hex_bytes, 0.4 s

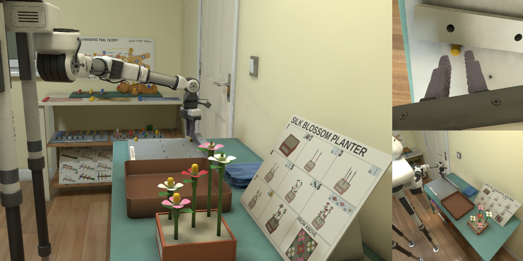R -17 419 1689, 0 100 0, 52 0 -85, 20. Base. Camera 466, 1 23 97, 100 -2 0

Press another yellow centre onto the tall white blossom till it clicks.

8087F48C98187F1801EEF800800800
